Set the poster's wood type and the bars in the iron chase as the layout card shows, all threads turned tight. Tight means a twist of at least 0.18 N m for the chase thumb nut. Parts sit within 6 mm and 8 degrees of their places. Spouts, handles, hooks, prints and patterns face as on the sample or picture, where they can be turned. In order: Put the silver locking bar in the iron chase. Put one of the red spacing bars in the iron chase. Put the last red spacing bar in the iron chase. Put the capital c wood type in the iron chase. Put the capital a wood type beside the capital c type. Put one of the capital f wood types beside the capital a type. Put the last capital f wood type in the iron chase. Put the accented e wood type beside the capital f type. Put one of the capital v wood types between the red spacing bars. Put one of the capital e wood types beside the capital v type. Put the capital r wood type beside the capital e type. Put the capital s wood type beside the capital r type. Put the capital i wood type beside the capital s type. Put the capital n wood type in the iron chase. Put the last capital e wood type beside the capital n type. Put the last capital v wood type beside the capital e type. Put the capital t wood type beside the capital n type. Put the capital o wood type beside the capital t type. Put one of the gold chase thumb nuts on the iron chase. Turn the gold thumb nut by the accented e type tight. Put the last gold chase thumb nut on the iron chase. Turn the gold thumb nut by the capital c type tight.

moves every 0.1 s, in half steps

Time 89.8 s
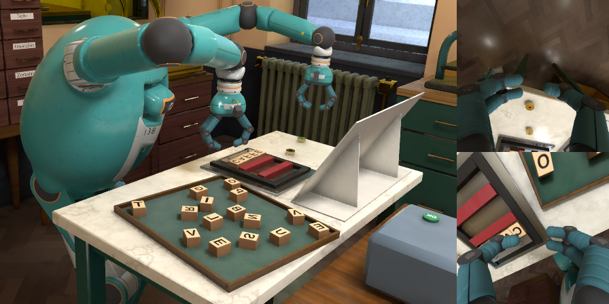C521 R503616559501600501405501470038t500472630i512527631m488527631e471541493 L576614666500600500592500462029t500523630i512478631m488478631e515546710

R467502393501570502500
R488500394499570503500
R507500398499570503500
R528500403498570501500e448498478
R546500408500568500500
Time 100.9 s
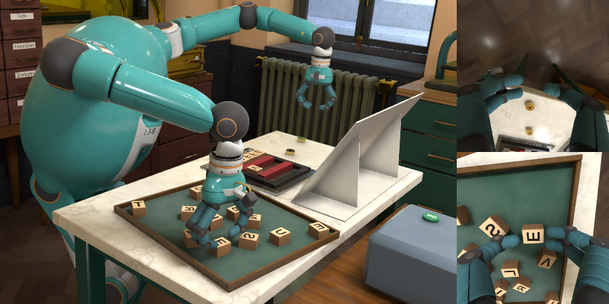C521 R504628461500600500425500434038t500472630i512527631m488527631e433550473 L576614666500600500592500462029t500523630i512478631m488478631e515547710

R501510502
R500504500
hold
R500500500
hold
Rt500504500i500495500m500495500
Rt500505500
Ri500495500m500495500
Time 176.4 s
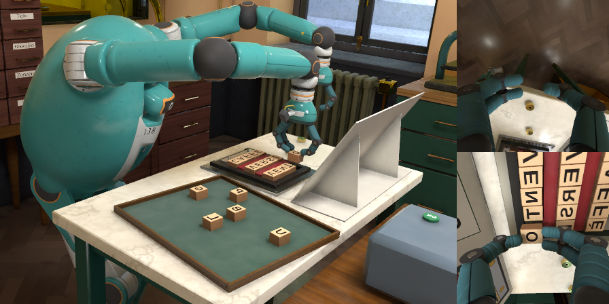C521 R551622571500600500422500562027t500476630i512520631m488520631e495553523 L576614666500600500592500462029t500523630i512478631m488478631e515546710

R499510503
R500510500
R499510498
R497510497
R497510497
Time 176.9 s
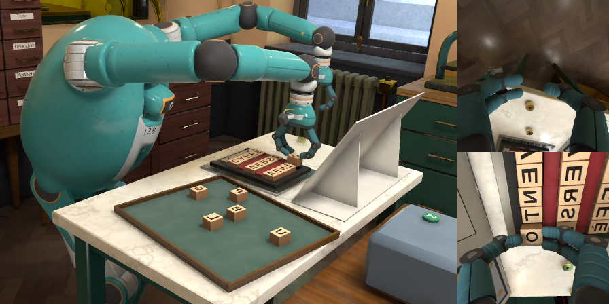C521 R550624571500600500422500562027t500476630i512520631m488520631e495554522 L576614666500600500592500462029t500523630i512478631m488478631e515546710

R497508499
R496508501
R498508501
R500510500e501498502
R500510500
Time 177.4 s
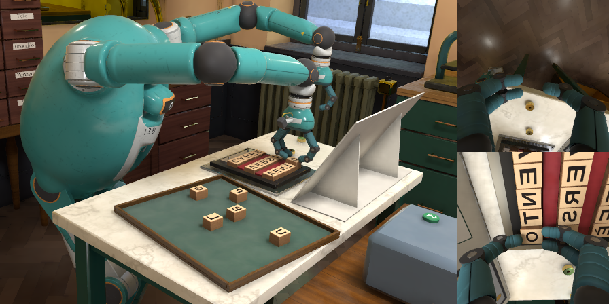C521 R550627571500600500422500562027t500476630i512520631m488520631e495554522 L576614666500600500592500462029t500523630i512478631m488478631e515546710

R501510502
R500510500
R502508499
R502504499
R500502500
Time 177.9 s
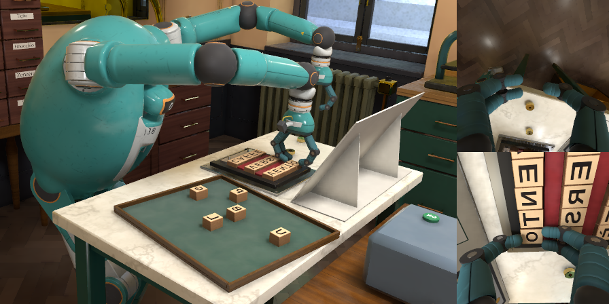C521 R550629571500600500422500562027t500476630i512520631m488520631e496555523 L576614666500600500592500462029t500523630i512478631m488478631e515546710

hold
hold
Ri500493497m500493497 L499500498
Rt500505498i500496499m500496499 L497500491
R500498500t500499500i500500501m500500501 L491500480
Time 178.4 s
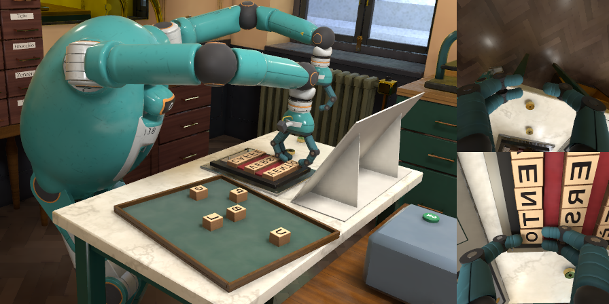C521 R550629571500600500422500562027t500476630i512520631m488520631e496555523 L575614664500600500592500462029t500523630i512478631m488478631e515546709

Rt500498500i500502500m500502500 L484500461
R500496500t500497500i500503500m500503500 L476502443500498500500
R499492498t500495500i500506500m500507500 L470508426
R499484498t500497500i500505500m500505500 L465518417
R499466498 L466532421
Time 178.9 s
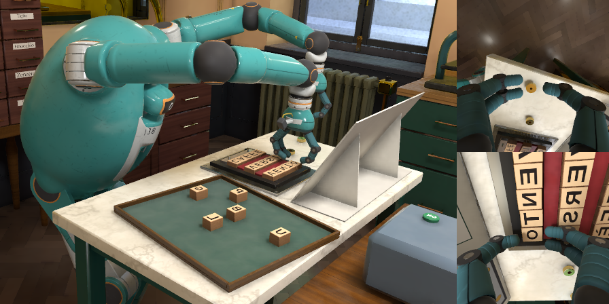C521 R550626571500600500422500562037t500472630i512526631m488526631e495554522 L567617646500600500593500463029t500523630i512478631m488478631e519546704

R494450494t500500499 L473540435500498500500
R482446479 L480536456
R468456458 L488524472e509500482
R452472434 L493510486e503494490
R436486414 Le501500497
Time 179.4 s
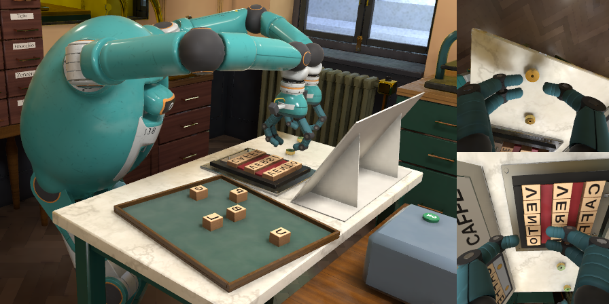C521 R542615560500600500422500562038t500472629i512526631m488526631e489547512 L563624637500600500593500463029t500523630i512478631m488478631e522548698

R428496402
R424498397
R421502396
R422502398
R424500397501500502500e394492433
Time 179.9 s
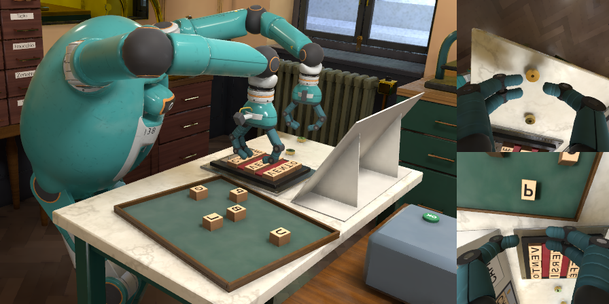C521 R521614532501600500422501562038t500472629i512526631m488526631e466545488 L563624637500600500593500464029t500523630i512478631m488478631e522548698

R423500393e388492439
R423500395e387496450
R425502401 L500500500
R433500411
R445502428
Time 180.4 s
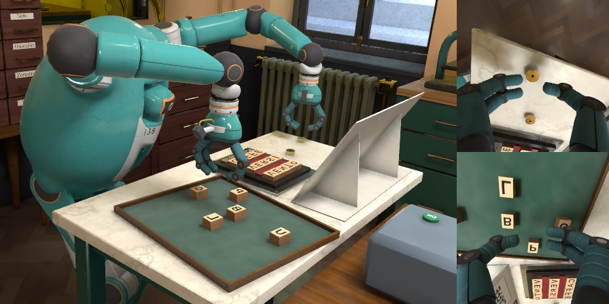C521 R502614508500600500422500562038t500472629i512526631m488526631e436544475 L563624637500600500593500463029t500523630i512478631m488478631e522548698

R463500449
R479500471
R491500486
R499500496500500500500
hold
hold
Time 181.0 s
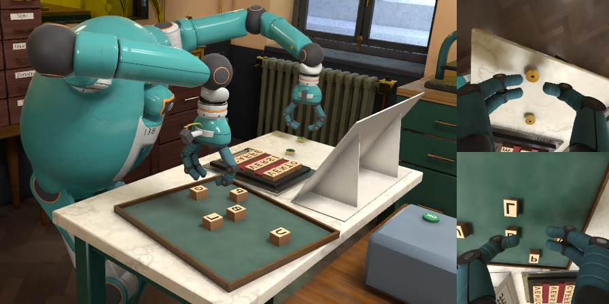C521 R496614500500600500422500562038t500472629i512526631m488526631e427545474 L564624638500600500593500464029t500523630i512478631m488478631e522548698

R500500500 L500516500
L500532500
L500540500
L500536500
L500526500
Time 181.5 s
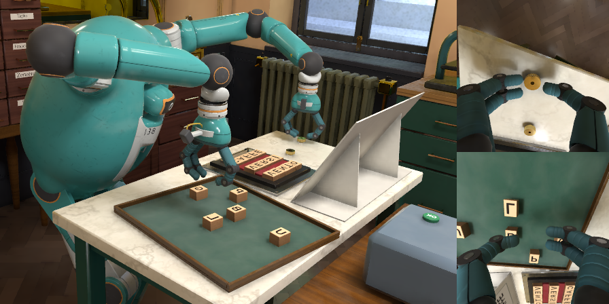C521 R497614500500600500422500562038t500472629i512526631m488526631e427545474 L564631638500600500593500463029t500523630i512478631m488478631e523552698

L500514500
L500508500
hold
hold
hold
Lt500493500i500505500m500505500
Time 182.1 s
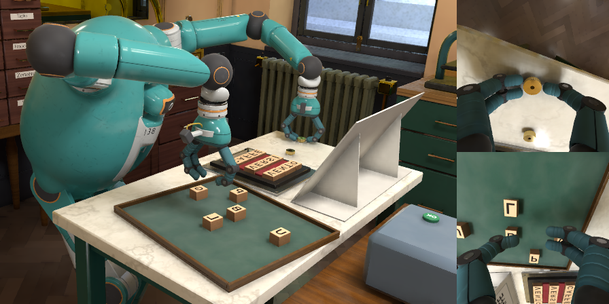C521 R496614500500600500422500562038t500472629i512526631m488526631e427545474 L564633637500600500593500463028t500523630i512478631m488478631e524553698

hold
Li500505500m500505500
Lt500497500i500505500m500505500
Lt500503500i500501500m500506500
Lt500500498i500502499m500502499
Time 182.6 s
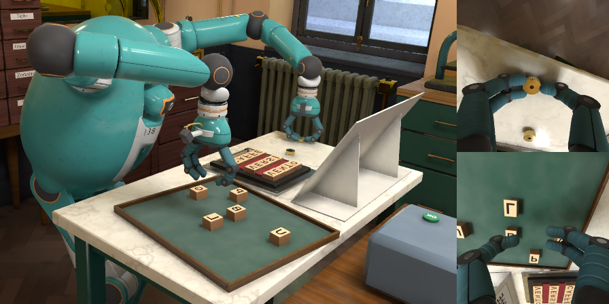C521 R496614500500600500422500562038t500472629i512526631m488526631e427545474 L563633637500600500593500463018t500519630i512483631m488485632e524553698

Lt500496496i500504497m500503497
Lt500493496i500505497
L500496500t500496498i500503499
L500486500t500496499i500504499m500503499
L499472498i500505498
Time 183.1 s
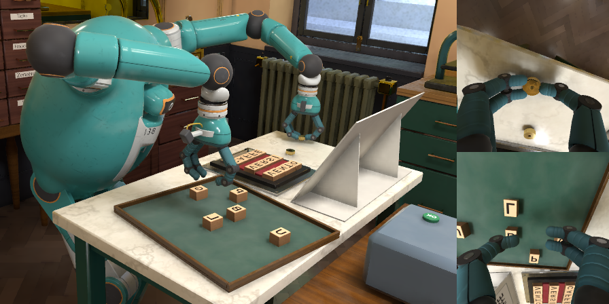C521 R497614500500600500422500562038t500472629i512526631m488526631e427545474 L564631638500600500593500464016t500517628i512484631m488485630e523552698

L499456498t500496499m500504499
L490450491500492500500
L477454476500478500500e495468493
L457468456500460500500
L438484431500442500500
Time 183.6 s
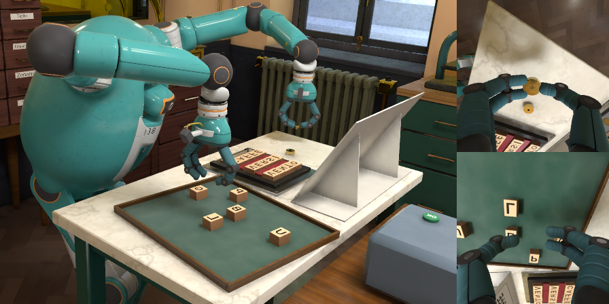C521 R496614500500600500422500562038t500472629i512526631m488526631e427545474 L557621630500600500599500485016t500517629i512484631m488485630e522546696

L424496416501428502500t500495498i500506498
L415498407500420500500t500494497i500506497m500505498e516476435
L412500406500416500500t500493497i500507497e512460424
L409502403500414500500e509460410
L412506406500416500500i500508496m500506497e508474408
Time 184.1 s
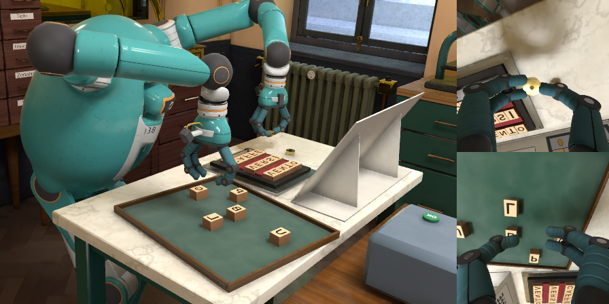C521 R496614500500600500422500562038t500472629i512526631m488526631e427544474 L533621605500600500583500556015t500517629i512484631m488485631e525538678

L420512416500424500500e505486411
L436514431500438500500e502492425
L457510456500458500500e499496449
L476506474498474501500e498498471
L490502489498488501500
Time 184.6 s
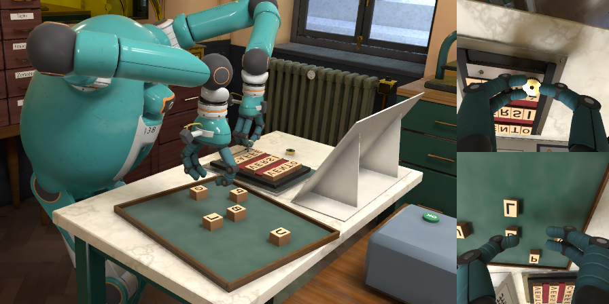C521 R496614500500600500422500562038t500472629i512526631m488526631e427544474 L520623591500600500552500585015t500517629i512484631m488485630e526536661

hold
hold
hold
L500504500
L502508499
L502510499
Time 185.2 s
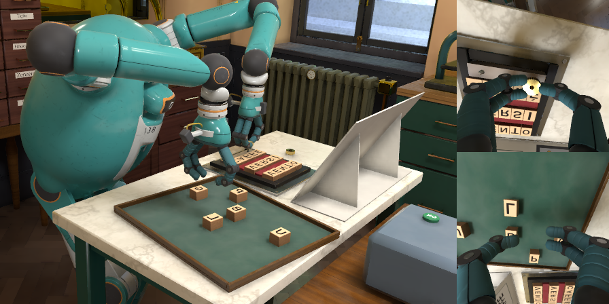C521 R496614500500600500422500562038t500472629i512526631m488526631e427544474 L520624591500600500552500586015t500517629i512484631m488485630e526536660

L502508499
L502508499
L502508499
L500506500
L501508502
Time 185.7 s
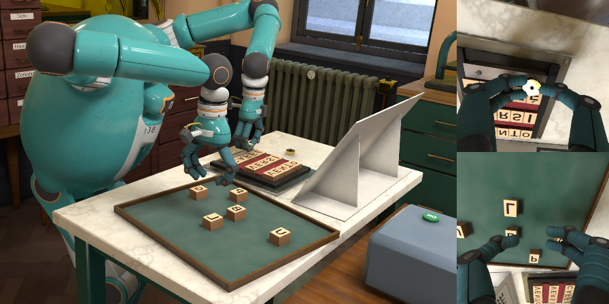C521 R496614500500600500422500562038t500472629i512526631m488526631e427544474 L520626591500600500552500586015t500517629i512485630m488486630e526537660

L501510502
hold
L502504499
hold
hold
L502502499500524500500t500493497
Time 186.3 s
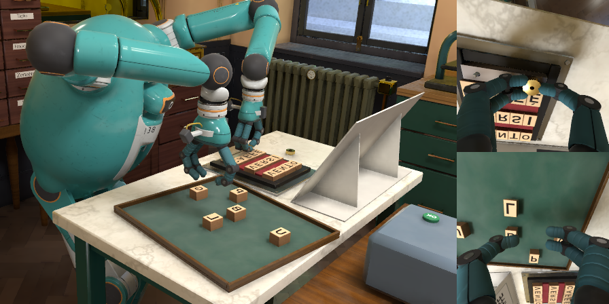C521 R496614500500600500422500562038t500472629i512526631m488526631e427544474 L520627591500600500552500586014t500517629i512485630m488486630e526538660

L502500499500552500500t500492497
L502502499500584500500m500506498
L501502497500606500500i500508497
L501502497500616500500e504514501
L501502497501620502500
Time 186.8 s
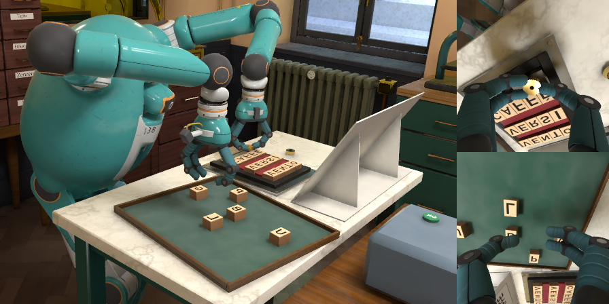C521 R496614500500600500422500562038t500472629i512526631m488526631e427544474 L520627591500600500597500523014t500517629i512485630m488486630e527541661

L499502498501618502500
L499502498500618500500
L499502498500620500500e503510503
L497502499500618500500
L497502499501620502500
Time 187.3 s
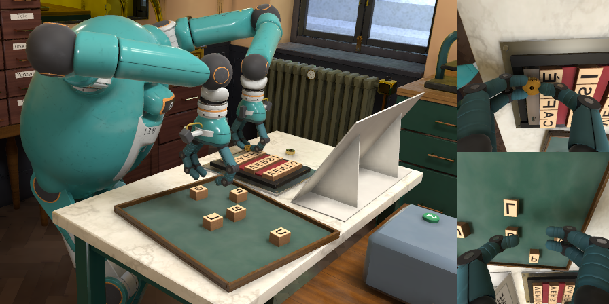C521 R496614500500600500422500562038t500472629i512526631m488526631e427544474 L519627590500600500565500424014t500517629i512485630m488486630e529545662

L497502499501618502500
L498502501500618500500e503510501
L498502501500620500500
L498502501501620502500
L499502503501618502500e502508506
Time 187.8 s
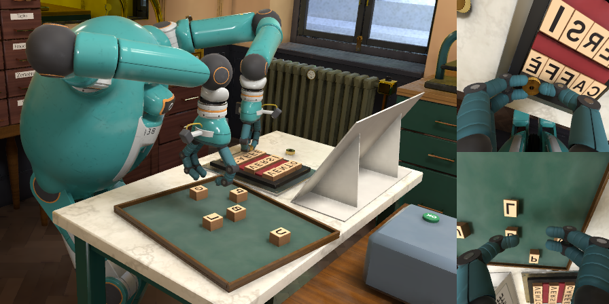C521 R496614500500600500422500562038t500472629i512526631m488526631e427545474 L519627591500600500462500408014t500516629i512485630m488486630e530549663

L499502503501620502500
L499502503500620500500
L499502503500618500500
L499502504501618502500e501508504
L501502502501618502500
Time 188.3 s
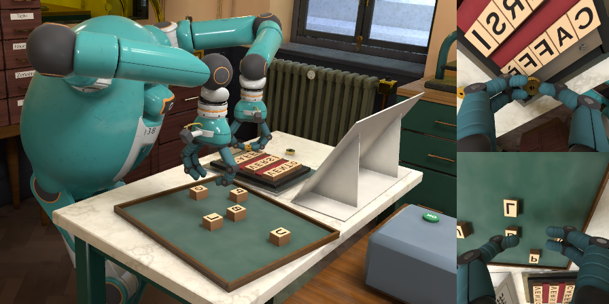C521 R496614500500600500422500562038t500472629i512526631m488526631e427544474 L519627591500600500400500493014t500517629i512485630m488486630e530551664

L501502502501618502500
L501502504501618502500
L503502501501620502500e501506504
L503502501500618500500
L503502501500614500500
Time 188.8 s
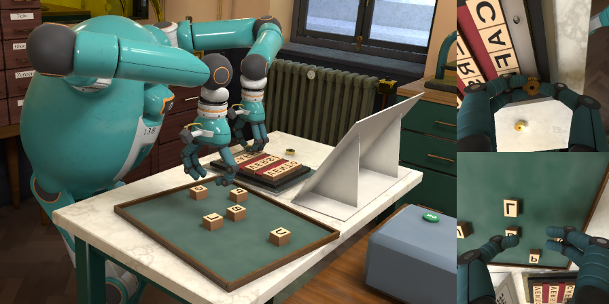C521 R496614500500600500422500562038t500472629i512526631m488526631e427544474 L519627591500600500449500586014t500517629i512485630m488486630e530553664

L503502501501594502500
L503502501501570502500
L503502501500536500500
hold
hold
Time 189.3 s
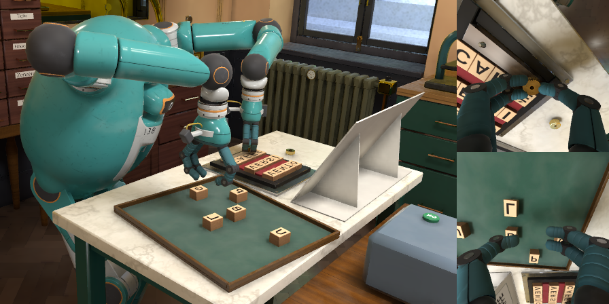C521 R496614500500600500422500562038t500472629i512526631m488526631e427544474 L519627591500600500499500600014t500517629i512485630m488486630e531555665

L499498498500496500500t500494497i500506498m500504498e499490496
L499494496500490500500t500498499i500502499m500502499
L499494496500472500500t500501500i500499500m500499500
L499494496500450500500t500502500i500498500m500498500
L499494498500424500500t500503500i500496500m500497500
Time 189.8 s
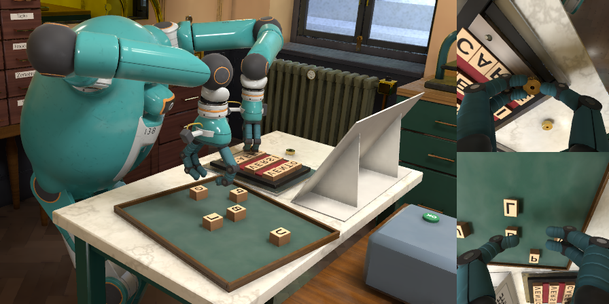C521 R497614500500600500422500562038t500472629i512526631m488526631e427544474 L519626591500600500479500598017t500519630i512484631m488485631e531554664

L499496498499400498500t500504499i500495499m500496499
L499500498499390498500t500505499i500494499m500493499e498490494
L500500500499390498500i500496500m500495500
L500500500500390500500t500501500
L500500500500390500500e497486499
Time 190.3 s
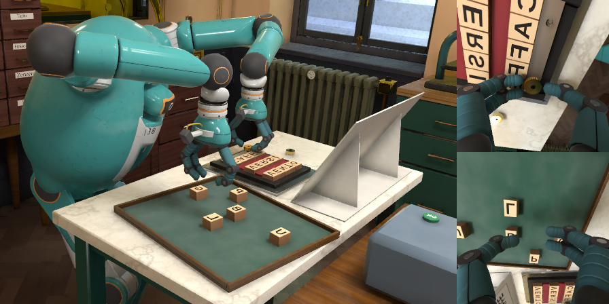C521 R496614500500600500422500562038t500472629i512526631m488526631e427545474 L519626591500600500407500537029t500524629i512478630m488478630e530552664

L500500500500388500500m500499500
L500500500499390498500
L500502500499390498500
L500500500500390500500
L500500500500388500500e497484497
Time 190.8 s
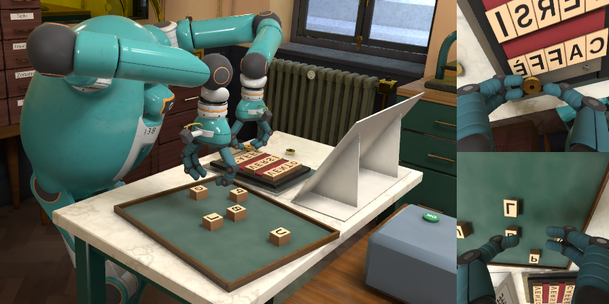C521 R496614500500600500422500562038t500472629i512526631m488526631e427544474 L519626590500600500421500439029t500524629i512478630m488478630e530549663

L502500499500390500500
L499498498499390498500
L500500500502390499500
L500500500500388500500e496486495
L502500499499388498500
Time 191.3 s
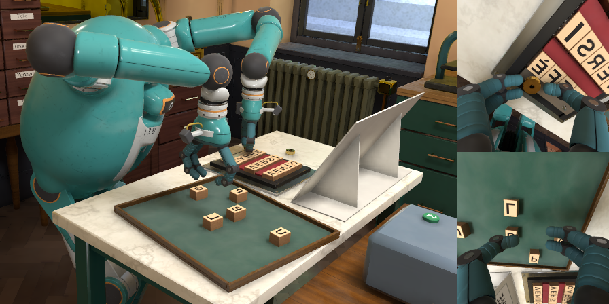C521 R497614500500600500422500562038t500472629i512526631m488526631e427544474 L519626590500600500512500401029t500524629i512478630m488478630e529546662

L502500499499390498500
L500502500500390500500
L501500502500388500500e495482498
L501498502500388500500
L500498500499390498500
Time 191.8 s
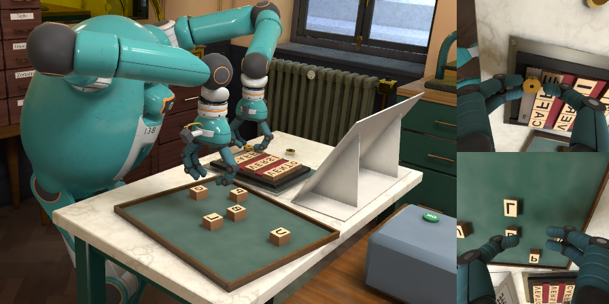C521 R497614500500600500422500562038t500472629i512526631m488526631e427544474 L520626591500600500587500450029t500524629i512478630m488478630e528542661

L500502500500390500500
L500500500500388500500e494480494
L500500500500388500500
L498498501500390500500
L498500501500394500500
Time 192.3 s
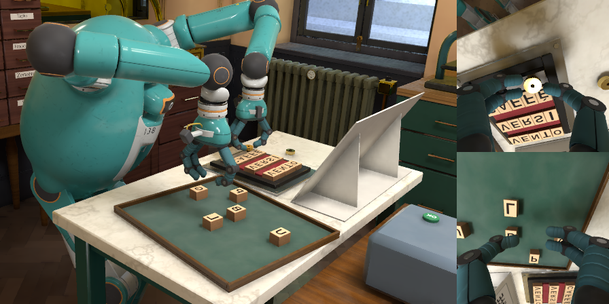C521 R496614500500600500422500562038t500472629i512526631m488526631e427544474 L519626591500600500582500558029t500524629i512478630m488478630e526538660

L500500500502412499500
L500500500502438499500
L500500500500466500500
hold
L501500502500498500500
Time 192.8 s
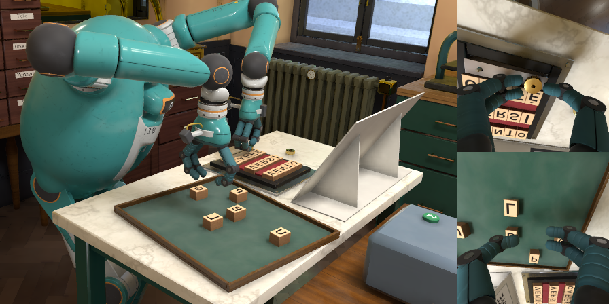C521 R496614500500600500422500562038t500472629i512526631m488526631e427544474 L519626591500600500544500590029t500524629i512478630m488478630e525536659

L500500500
hold
Lt500496500i500504500m500504500
L500500500500502500500t500489500i500510500m500511500
L500502500500504500500t500498499i500501499m500501499
L500502500500508500500t500502500i500502500m500502500
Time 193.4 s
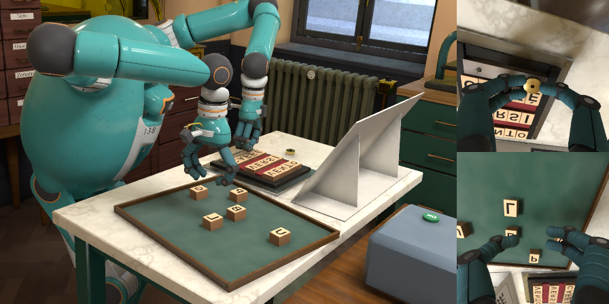C521 R497614500500600500422500562038t500472629i512526631m488526631e427544474 L519626591500600500545500589018t500518630i512483630m488484630e526536659

L500502500500512500500t500502500
L500500500500530500500t500497499i500504499m500505499
L500500500500552500500t500493497i500506498m500507498
L500500500500582500500t500499500i500503500m500502500e504508505
L500500500500606500500t500499500i500501500
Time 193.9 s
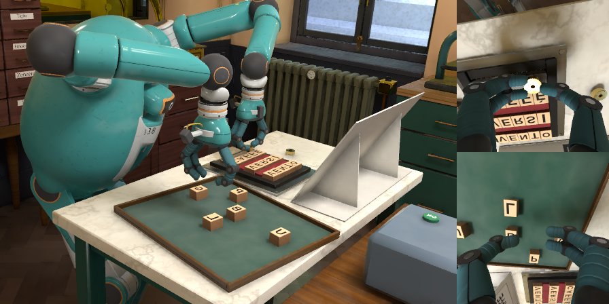C521 R496614500500600500422500562038t500472629i512526631m488526631e427544474 L519626591500600500583500556017t500519629i512485630m488485630e526537659

L500502500500618500500t500495498i500503499m500503499
L500502500501618502500t500492496i500506497m500506497
L500502500501620502500t500491496e505516502
L500502500500618500500t500491496i500508497m500507497
L499502498500618500500
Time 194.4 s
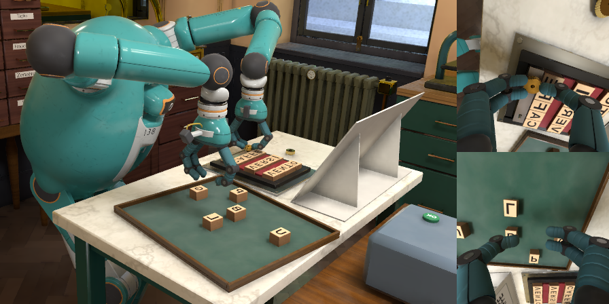C521 R496614500500600500422500562038t500472629i512526631m488526631e427545474 L519626591500600500587500451016t500518629i512485630m488485630e528542661

L499502498501620502500i500508496e504512505
L499502498501618502500
L499502498500618500500
L499502498500618500500
L499502498501618502500e503510503
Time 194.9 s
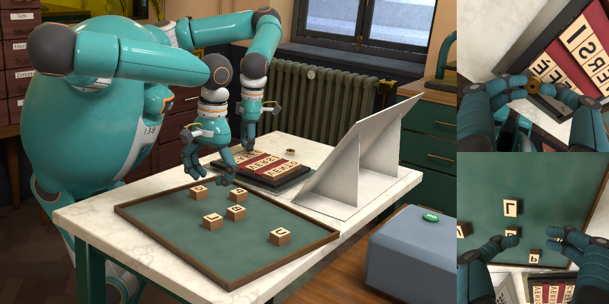C521 R496614500500600500422500562038t500472629i512526631m488526631e427544474 L519626591500600500495500400016t500517629i512484631m488485631e529546662

L499502498501618502500
L499502498500620500500
L500502500498618501500
L499502498499618503500e502506506
L499502498501620502500
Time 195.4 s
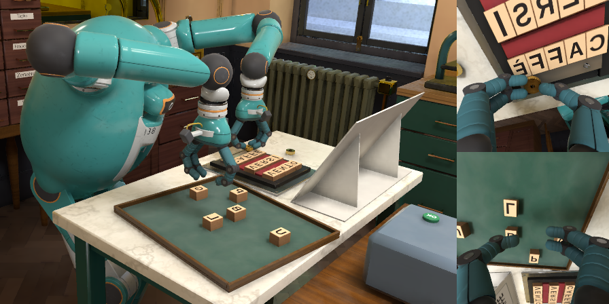C521 R496614500500600500422500562038t500472629i512526631m488526631e427545474 L519626591500600500409500459016t500517629i512484631m488485631e530549663

L499502498500620500500
L499502498500618500500
L499502498501618502500
L499502498501620502500e501504502
L499502498501618502500
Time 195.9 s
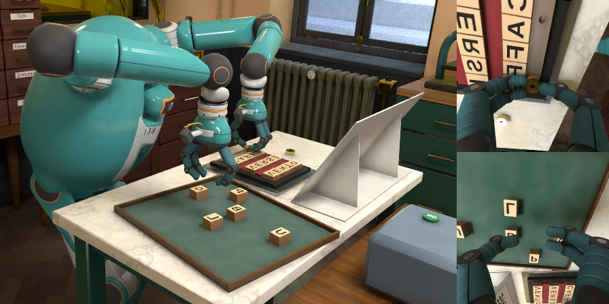C521 R497614500500600500422500562038t500472629i512526631m488526631e427545474 L519626591500600500423500564016t500517629i512484630m488485631e530552664

L499502498501620502500
L499502498501616502500
L497502499500594500500
L497502499500568500500
L497502499501538502500e499496498
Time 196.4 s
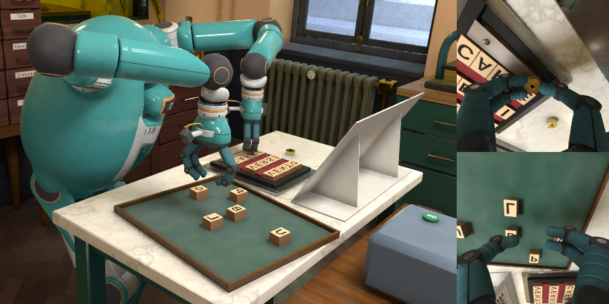C521 R497614500500600500422500562038t500472629i512526631m488526631e427544474 L519626591501600500493500600016t500517629i512485630m488485631e531554664

Lt500492496m500508496
hold
hold
L500500500500500500500
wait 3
L500500500500496500500t500495498i500505498m500505498
